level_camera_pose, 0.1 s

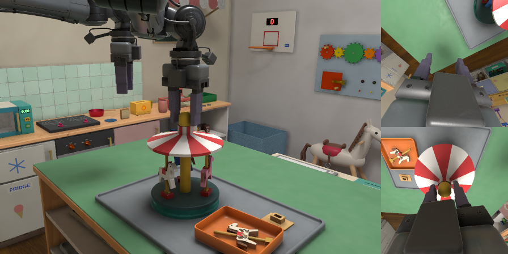R -11 180 727, 0 100 0, -87 0 50, 43. L -182 139 910, -1 100 0, -3 0 -100, 61. Base. Camera 398, 0 27 96, 100 -1 0
R497545432500600500413500550043 L455535477499600500497500400061 B500500500

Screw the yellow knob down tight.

R498545432500600500405500532043 L455535478
